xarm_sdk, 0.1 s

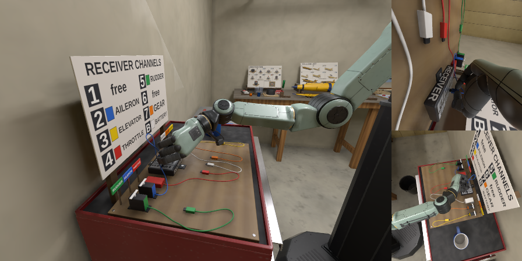R 815 -252 43, 76 -44 -48, 53 85 5, 0, tips 19 43 129, 24 68 133, 8 55 75, -14 52 67. Camera 888 269 345, -33 -86 -38, -93 37 -2
arm.set_servo_cartesian([814.8, -252.0, 43.3, 174.2, 61.3, 143.2])
arm.set_gripper_position(0)
arm.move_thumb(19.0, 43.1, 129.1)
arm.move_index(24.2, 67.7, 132.5)
arm.move_middle(8.1, 54.6, 75.3)
arm.move_ring(-13.9, 52.4, 67.2)

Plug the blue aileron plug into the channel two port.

arm.set_servo_cartesian([813.2, -253.4, 37.7, 164.6, 60.7, 135.0])
arm.move_thumb(25.8, 67.0, 115.0)
arm.move_index(30.1, 44.6, 115.4)
arm.move_middle(8.1, 54.6, 75.4)
arm.move_ring(-13.9, 52.6, 66.7)
